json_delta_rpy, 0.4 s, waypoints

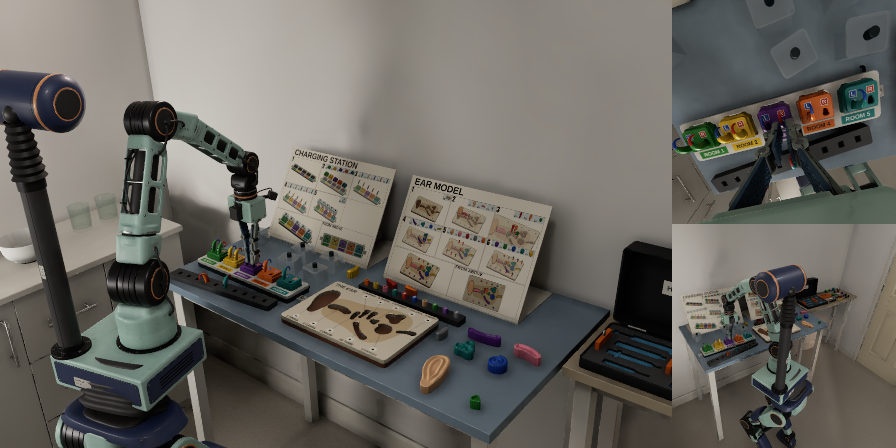R 468 -6 75, 0 1 -100, -28 -96 -1, 8. Base. Camera -1003 -1048 935, 81 42 -40, 44 -90 -5

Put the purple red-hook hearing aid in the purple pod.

{"arm": {"position": {"x": -0.3, "y": 1.0, "z": -5.6}, "rotation": {"roll": 0.0, "pitch": 0.0, "yaw": 0.1}, "grip": 0.00}, "base": {"forward": 0.0, "left": 0.3, "turn_left": 0.0}}
